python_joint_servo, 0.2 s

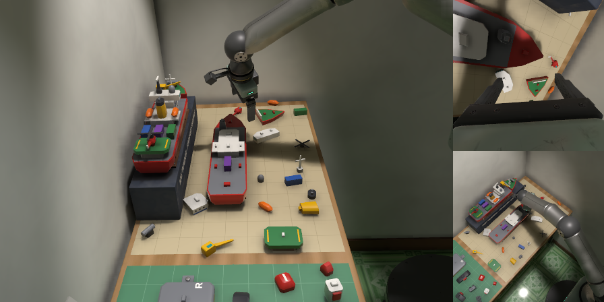R joints 9 53 -3 70 -26 55 -19, 676 -212 110, -1 -41 -91, 40 -84 37, 103. Torso joints 514. Camera 660 850 649, 6 -83 -55, -100 -3 -6
arm.servo_j([0.159, 0.933, -0.054, 1.220, -0.454, 0.967, -0.339])
arm.gripper.move(0.103)
torso.move(0.514)

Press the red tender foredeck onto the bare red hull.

arm.servo_j([0.200, 0.906, -0.068, 1.257, -0.363, 0.936, -0.187])
